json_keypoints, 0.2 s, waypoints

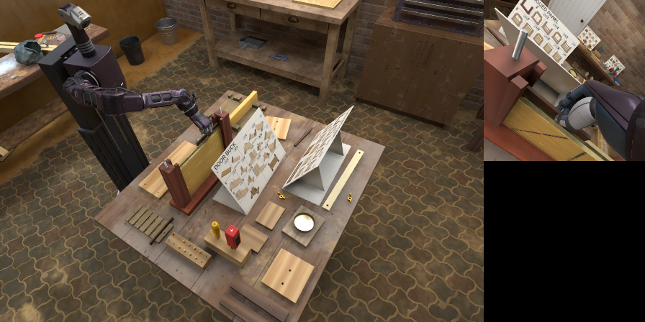R 617 -85 265, 0 1 -100, 97 -26 0, 3, tips 13 31 104, 20 46 106, 5 46 105, -8 34 48, -17 33 46. Base. Camera 1153 -942 1232, -26 59 -77, 94 32 -8
{"arm": {"points": [616.7, -85.8, 385.1, 605.8, -82.1, 265.2, 627.8, -87.9, 265.1], "thumb": [12.8, 31.0, 104.1], "index": [19.9, 46.3, 106.0], "middle": [5.0, 46.4, 105.3], "ring": [-7.8, 34.3, 48.2], "little": [-16.7, 32.5, 46.1]}, "base": [0.0, 0.0, 0.000]}

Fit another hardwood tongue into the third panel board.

{"arm": {"points": [618.3, -82.2, 382.3, 608.6, -78.5, 262.4, 628.0, -83.6, 262.3], "thumb": [14.0, 43.1, 99.7], "index": [18.5, 39.9, 103.8], "middle": [4.5, 42.0, 102.8], "ring": [-7.9, 34.4, 47.9], "little": [-16.3, 32.7, 45.9]}, "base": [-0.1, -0.1, 0.000]}
